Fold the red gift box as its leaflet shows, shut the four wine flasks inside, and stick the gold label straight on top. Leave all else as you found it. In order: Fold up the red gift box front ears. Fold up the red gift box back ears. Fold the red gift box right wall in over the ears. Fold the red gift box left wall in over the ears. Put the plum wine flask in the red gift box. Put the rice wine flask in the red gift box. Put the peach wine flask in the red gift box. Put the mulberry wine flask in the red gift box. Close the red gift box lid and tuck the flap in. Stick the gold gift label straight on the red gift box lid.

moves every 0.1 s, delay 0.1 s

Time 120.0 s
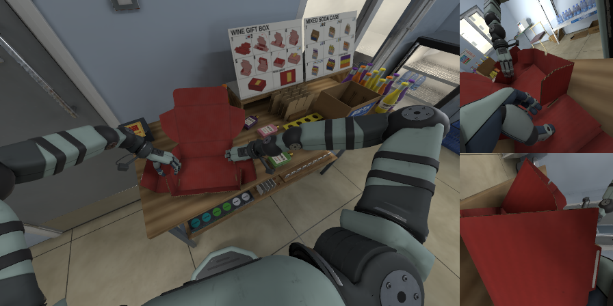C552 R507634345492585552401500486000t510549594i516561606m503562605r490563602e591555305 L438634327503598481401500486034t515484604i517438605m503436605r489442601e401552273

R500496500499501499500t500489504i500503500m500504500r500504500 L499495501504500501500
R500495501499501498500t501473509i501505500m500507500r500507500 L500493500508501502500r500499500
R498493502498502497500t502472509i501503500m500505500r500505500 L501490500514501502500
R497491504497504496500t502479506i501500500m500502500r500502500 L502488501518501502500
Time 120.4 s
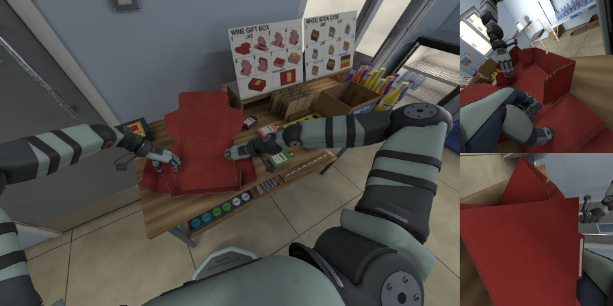C552 R507632346494586551401502487020t510534600i516565606m503568605r490568602e590553304 L438632328501599489401500487036t513485604i517437606m503436605r489436602e400550272

R496489505497505494500t502489503i501497500m500499500r500498500 L502486501520501502500
R495488506497505494500t501494501m500498500 L502486501520502502500
R496489505497505495500m500497500r500497500 L503487501519502502500
R497492504497504496500i500499499m500497500r500497500 L503489501517501503500
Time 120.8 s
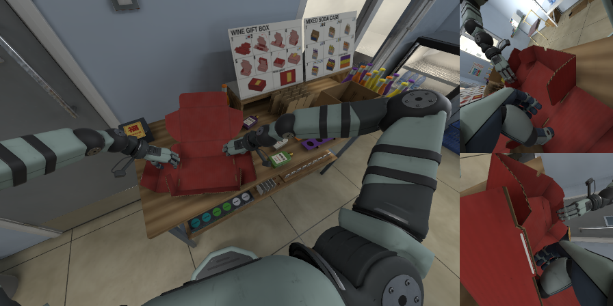C552 R506628348504588547401509493035t512518604i518563606m503568605r490567602e585547306 L439627330499599517401500489036t513485604i517437606m503436605r490436602e395545264

R498494502498503497500t500499500m500497500r500497500 L502491501513500502500
R500496501499502498500m500497500r500497500 L501494500509500501500
R500498500
L501499499
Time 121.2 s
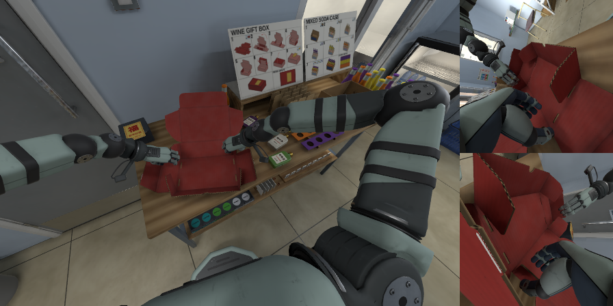C552 R505626349510589545401512497034t512517604i518563605m503564605r490564603e580544307 L440624331497594534401500490036t513485604i517437606m503436605r490436602e392543259

hold
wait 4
R501499499
hold
hold
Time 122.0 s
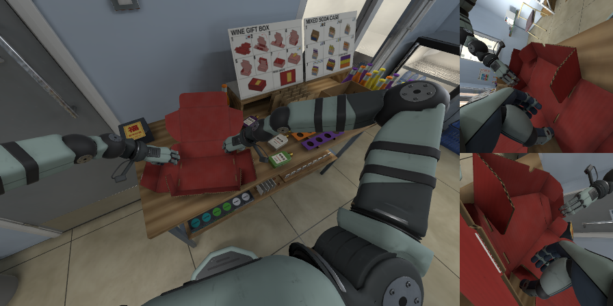C552 R505626349510589545401512497034t512517604i518563605m503563605r490563603e580544307 L440624331497594534401500490036t513485604i517437606m503436605r490436602e392543259

hold
Rt501500500m500499500r500499500 L499499502t500498500i500502500r500502500
R500499501499500500500t501506499i500497500m500498499 L499500506501501500500t500492499i500506499m500502500
R500498503t501500500i500499500m500499500 L499500512502501500500t500499500i500501500r500501500
R500497505498500500500t500504500i500498500m500498500 L499501518502501500500t500500501
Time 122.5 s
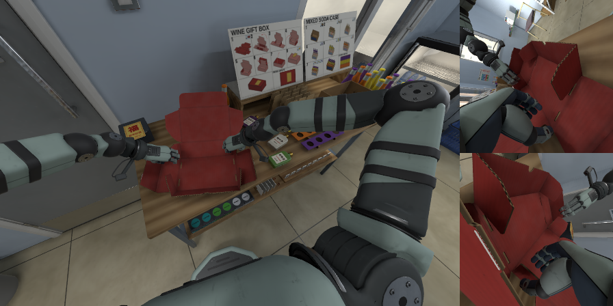C552 R505626350510589544401512497030t513519604i518561605m503562605r490563603e580544307 L440624333497594534400500490030t513481604i517440605m503437605r490438602e392543260

R500496508498501500500t500497500i500501500m500500501 L499500522502501500500t500502500
R499496509498501500500t500498500 L499500523502501500500e508510516
R499496508498501499500 L498500523502501501500e508511515
R499497506 L498501520502500501500e508510514
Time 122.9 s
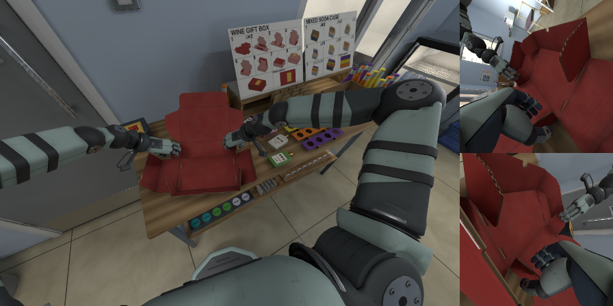C552 R505625353510591541401512497032t513518604i518562605m503562606r490562603e579543307 L439624343497593537400500492032t513483604i517438606m503438605r490438602e395545265

R500497503499501500500m500500499 L499500514502500500500e507507511
R500498502 L500499508
L499499503
hold
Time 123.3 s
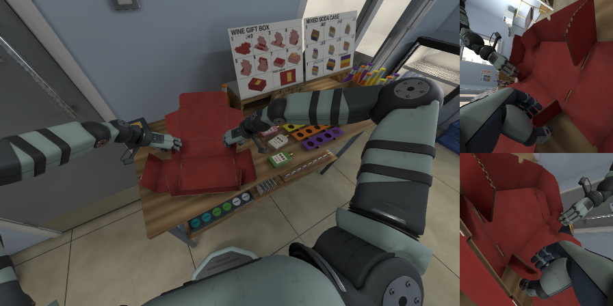C552 R505624355511591540401513498032t513517604i518562605m503562605r490562603e577543308 L439625349497592538400500492032t513483604i517438606m503438605r490438602e398548269

hold
hold
Lt505490501i500511500
Lt506475497i500518495
Li500518495
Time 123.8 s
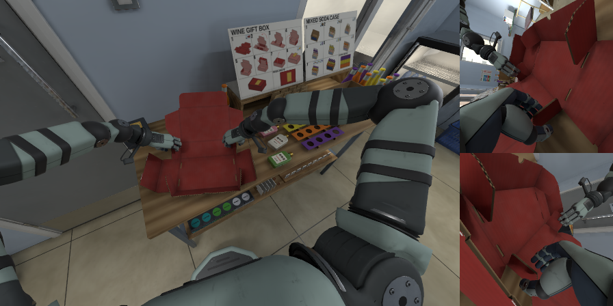C552 R505624355511591540401513498032t513517604i518562605m503562605r490562603e577543308 L438625349497592539400500492025t515479605i517443606m503438605r490438602e398548269

Li499518493
Lt502490497i499515493
Lt503484494i499516491
Lt504477489
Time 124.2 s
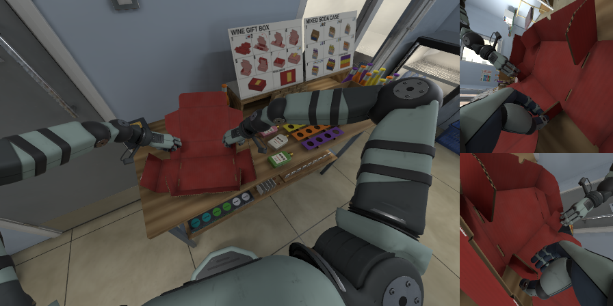C552 R505624355511591540401513498032t513517604i518562605m503562605r490562603e577543308 L438624349497592539400500492007t517466604i516455602m503438605r490438602e398548269

Lt505472484
Lt505472483
Lt505474485i497516491
hold
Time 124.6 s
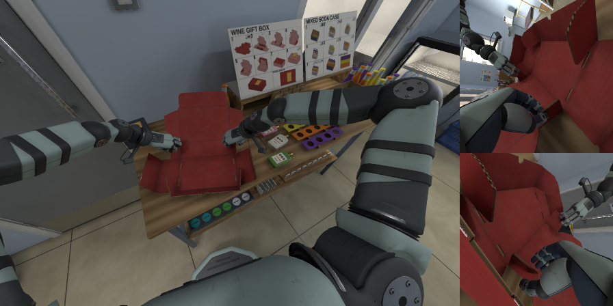C552 R505624355511591540401513498032t513517604i518562605m503562605r490562603e577543308 L438624349497592539400500492004t519463603i520453603m503438605r490438602e398548269

hold
Rt505510501i500491501 L500500499
Rt506525497i500484496
Ri500483495
Ri499483493
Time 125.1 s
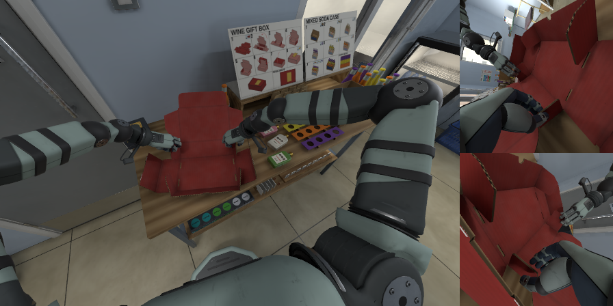C552 R505624355511591540401513498019t516526605i518554605m503562605r490562603e577543308 L438624349497592539400500492004t520462603i519453603m503438605r490438602e398548269

Rt502509497i499486494
Rt503514494
Rt503520491i500487494
Rt504525486
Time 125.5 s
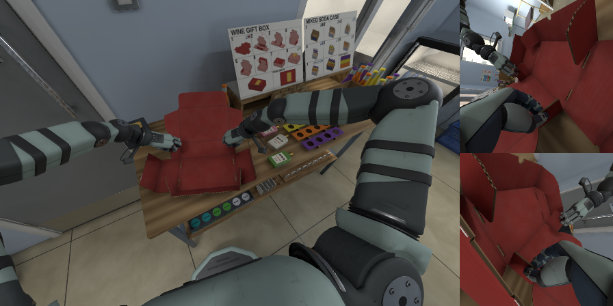C552 R505624355511591540401513498006t518535604i517546602m503562605r490562603e577543308 L438624349497592539400500492004t520462603i519453603m503438605r490438602e398548269

Rt503528483
Rt502529481
Rt501530479
hold
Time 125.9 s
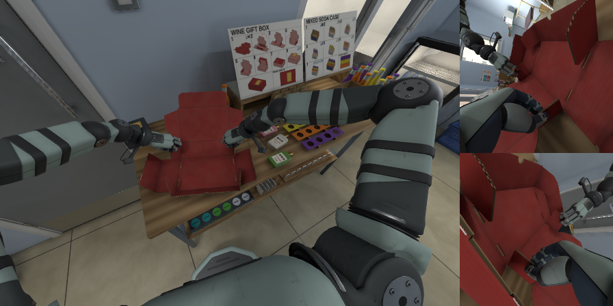C552 R505624355511591540401513498004t519539602i520549603m503562605r490562603e577543308 L438624349497592539400500492004t520462603i519453603m503438605r490438602e398548269

hold
R497500500500499500500 L497500498500499500500
R493500501500497500500 L493500497500498500500
R488499504500495499500 L487500495501495500500
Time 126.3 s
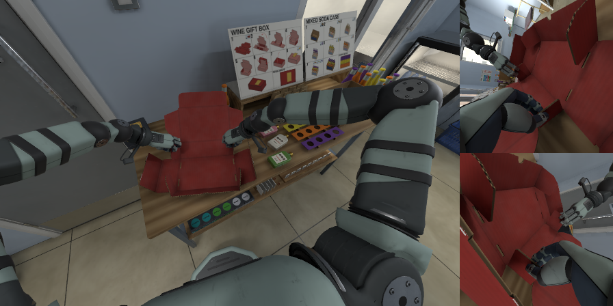C552 R504624355510591540401512498003t519541601i520551604m503562605r490562603e577543308 L438624349497592539400500492004t520462603i519453603m503438605r490438602e398548269

R484499507500494499500 L484499492501493500500
R481499507500493500500 L483499490500493500500
R482500507501492500500 L484499490500492500500
R488500507501492500500 L490500490501492501500
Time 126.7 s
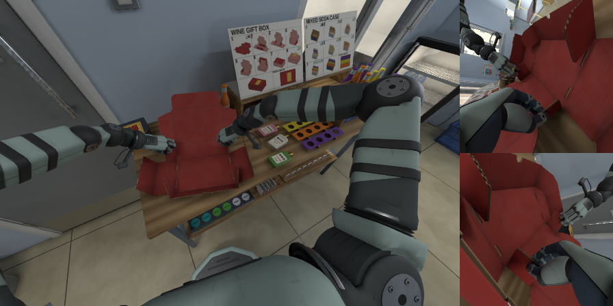C552 R498624358507591540401513489002t519542601i520551604m503562605r490562603e571543311 L432624346494592539401501484004t519462603i519452603m503438605r490438602e394547265

R494500505501493500500 L497500489501493501500
R499501501502495500500 L502500489501495501500
R501502497502497500500 L504501489502496501500
R503503493502498501500 L504503488502498501500
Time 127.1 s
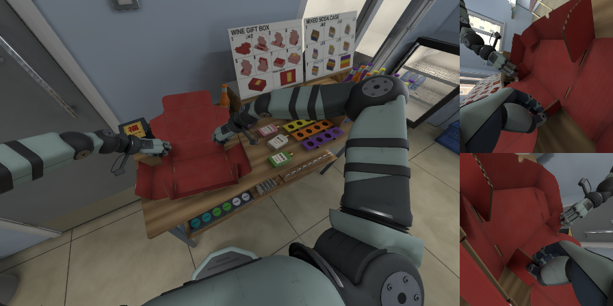C552 R494624360503590542403513480002t519542601i520551604m503562605r490562603e568544312 L430625342490591539403500474004t519462603i519452603m503438605r490438602e391546260

R505504490503499501500 L505504488502499501500
R506506489503500500500 L506506489503500501500
R505507489503501500500 L506508489503500501500
R504509489503500500500e509506500 L505509489502500501500
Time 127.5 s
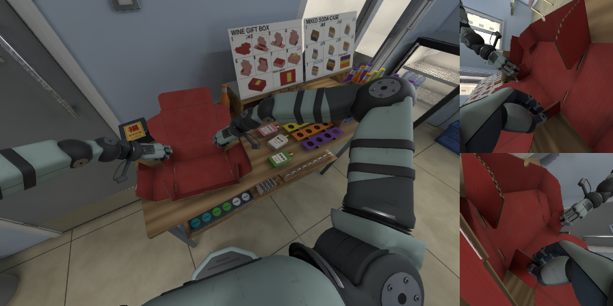C552 R495625357501589546403512478002t519543601i520552604m503562605r490562603e571544312 L432625338488590543404500472004t519462603i519453602m503438605r490438602e389546257

R505510490503500501500 L504511490502500501500
R505511491503500501500 L504512491502500501500
R504511492503501500500 L503512492502500501500
R503512494 L502513494502500501500e495510499
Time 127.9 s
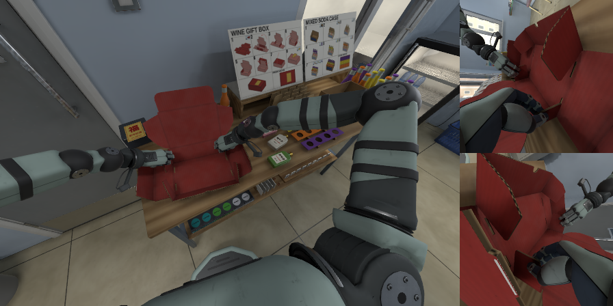C552 R496628353499587550403511479001t519544600i520553604m503562605r490562603e575546312 L433628335487588547404500472004t519462603i519453602m503438605r490438602e387547256

R503511495502500500500 L501513495502500501500
R503509495502500500500 L501510495502500501500
R502507495502500500500 L501507496
R502505497 L500506497
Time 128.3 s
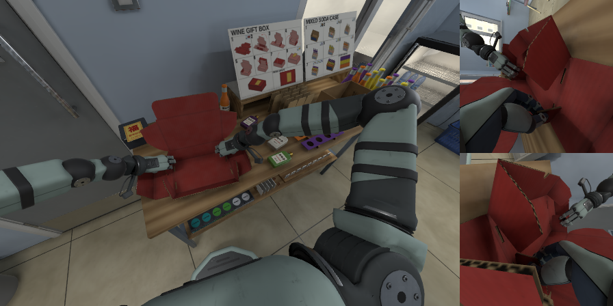C552 R497632351499585553403512479001t519544600i520554605m503562605r490562603e576548311 L434632332486586550404500472004t518462603i519453602m503438605r490438602e385549254

L500504498
R501502499 L500503499500500500500
hold
hold
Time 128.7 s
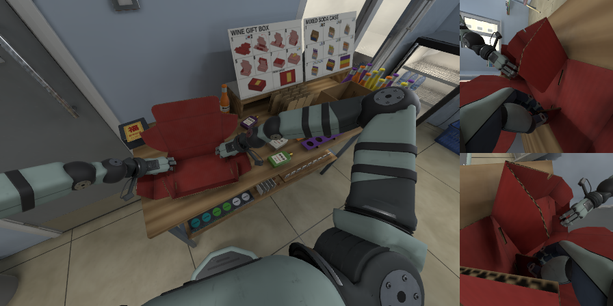C552 R497633350499584554403511479001t519544600i520554605m503562605r490562603e576549312 L434633331486585550404500472004t518462603i519453602m503438605r490438602e385550254

R503502499 L503503500
R505502499 L506503500
R506502499 L508502500
R507503498500500499500 L509502500
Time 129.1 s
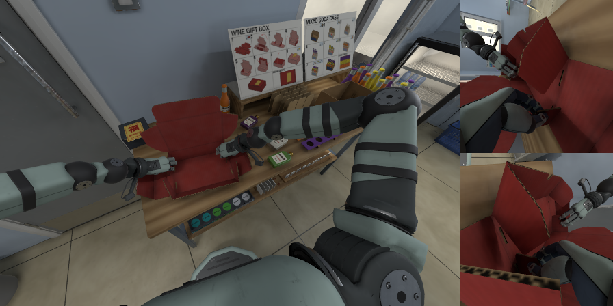C552 R498633350498584554403511480001t519545600i520554605m503562605r490562603e577549311 L435633331486585551404501472004t518462603i519453602m503438605r490438602e385550255

R507503498 L509502501
R507503499 L509502500
R506503499 L507502500
R504503499
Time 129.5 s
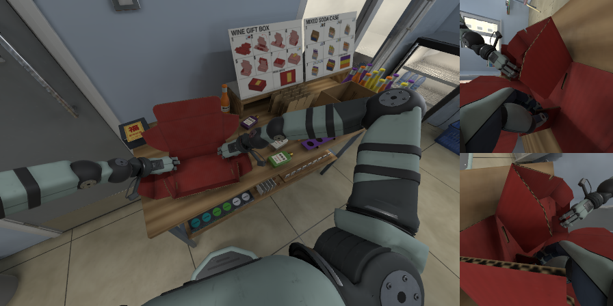C552 R500633350498584554403511479001t519545599i520555605m503562605r490562603e579549311 L438633332486585550404500472004t519462603i519453602m503438605r490438602e387549256

hold
hold
R503503499500501499500 L501502499t503487494i499509496
R504503499 L500501499t500501500i500501500
R505503498 L499500499i500499500m500499500r500499500
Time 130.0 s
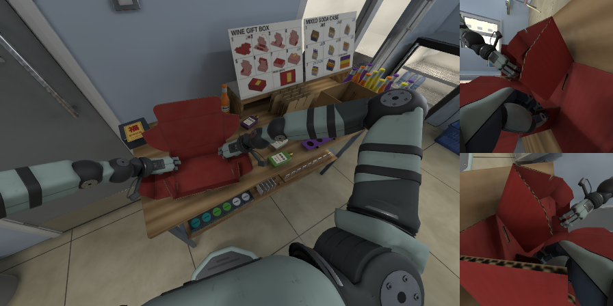C552 R500633350498584555403511480001t519545599i520555605m503562605r490562603e579549310 L439633332486585550404501472005t519463603i519453603m503438605r490438602e387549257

L498499499
R504504498 L498497499t501500500i500499500m500498500r500498500
R504504497 L498496498t500501500m500498500r500498500
L499492496497500500500t500505500i500496500m500495500r500495500
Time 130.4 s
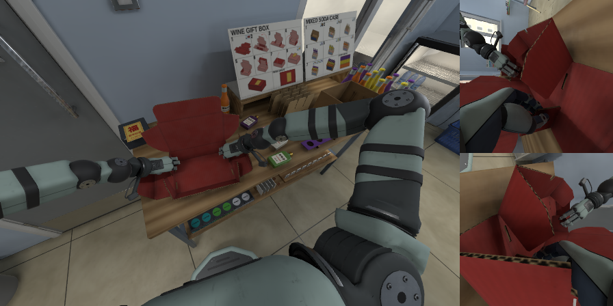C552 R501633350498584555403511480001t518545599i520555605m503562605r490562603e580549310 L438632331486585550404500472008t519464603i519450603m503437605r490436602e387549256

L501487492494501499500t497515501i500489501m500492500r500492500
L503480487491501497500t496518501i499484501m500492500r500492500
L503479482488500496500t495515501i498488502m500496500r500496500
L503484481489500497500t496509500i498496501m501500500
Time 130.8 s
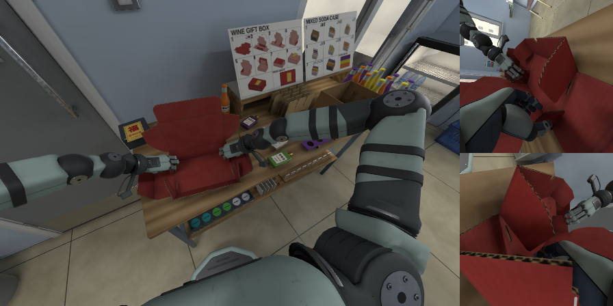C552 R501633349498584555403511480001t518545599i520555605m503562605r490562603e580549310 L438626327488590541404500473033t516478604i519437605m503429605r490428602e387545253

L503492481492500498500m500502500r500502500
L503498480494500498500i500503500m500503500
L504501480494500498500m500503500r500503500
L503501482495500499500i500501500m500503500r500503500
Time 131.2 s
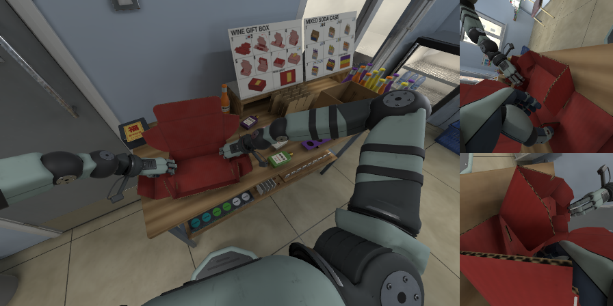C552 R501633349498584555403511480001t518545599i520555605m503562605r490562603e580549310 L439624319492595531404500473038t513484604i518436605m503431605r490429602e386542249

L503501483496500499500m500503500r500503500
L503501487497501499500m500503500r500503500
L502501492m500503500r500503500
L501500496499500500500m500503500r500503500
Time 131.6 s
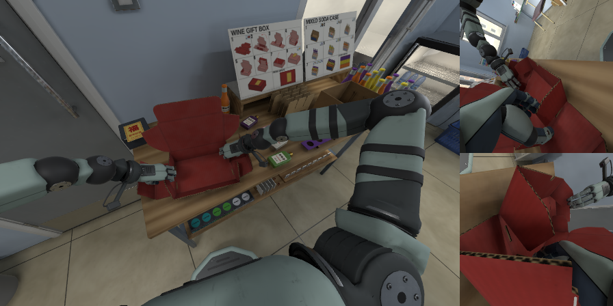C552 R501633350498584555403511480001t518545599i520555605m503562605r490562603e581549310 L440624313493596526404500473037t513485604i518436605m503434605r490433602e385541246

hold
Lm500501500r500502500
Lr500501500
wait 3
L501500500
hold
hold
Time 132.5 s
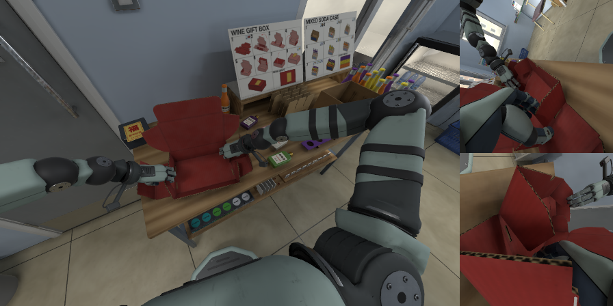C552 R501633349498584555403511480001t518545599i520555605m503562605r490562603e581549310 L440624312493597525404500473035t513485604i518436605m503437605r490436602e385541246

hold
Lt505489501i500510501m500487500r500512500
Lt506474497i500517496r500518495
Li500518495r500517494
Lt503483496i500518493r501516492
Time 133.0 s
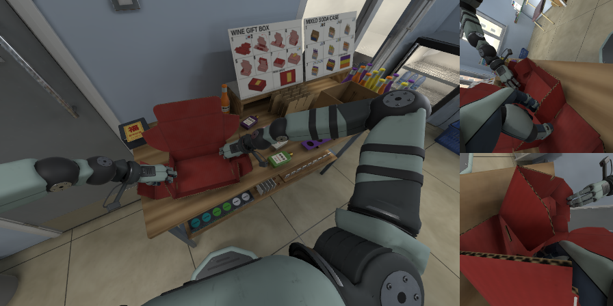C552 R501633349498584555403511480001t518545599i520555605m503562605r490562603e581549310 L441624312493597525404500473026t516475605i518445605m503427606r489446601e385541246

Lt501491498i499514495r502515491
Lt501487495i499514494r502514490
Lt501481491i498516491r502513489
Lt501475487i499516491r502511488
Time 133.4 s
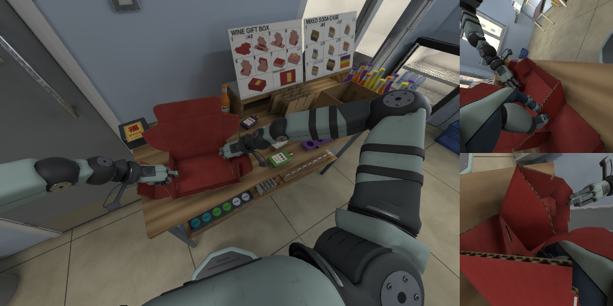C552 R501633349498584555403511480001t518545599i520555605m503562605r490562603e580549310 L441624312493597525404500473013t519465604i518455602m503424605r491466590e385541246

Lt500472484r501510487
Lt498470481r501506489
Lt498469478r500502492
hold
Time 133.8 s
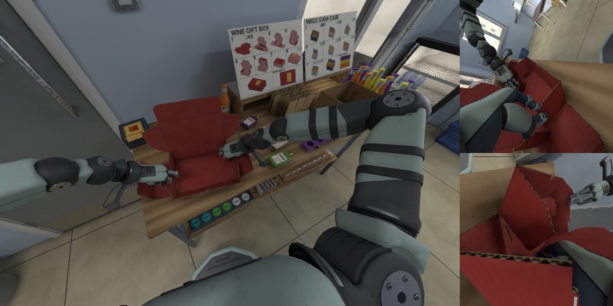C552 R501633349498584555403511480001t518545599i520555605m503562605r490562603e580549310 L441624312493597525404500473011t518462603i517453603m503424605r493478575e385541246

hold
L500500502498500499500
L500501505496501499500
L499503509493501498500
